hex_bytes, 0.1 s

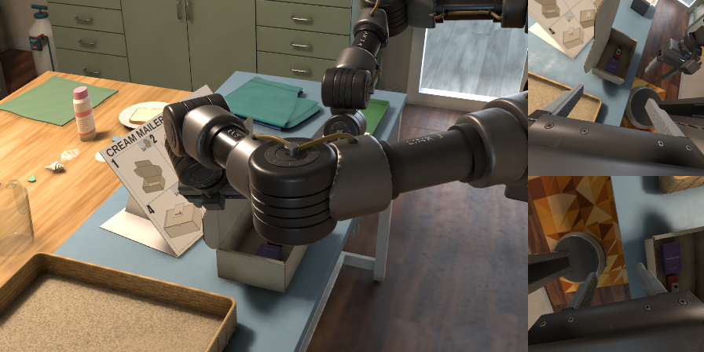R 136 817 1118, -6 98 -20, -95 0 31, 69. L -69 672 1000, 21 79 58, 97 -12 -19, 110. Base. Camera 982, -1 53 85, 100 1 0

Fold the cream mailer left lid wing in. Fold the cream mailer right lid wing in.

8008008008008008006068297E37E88077B8883000800800800
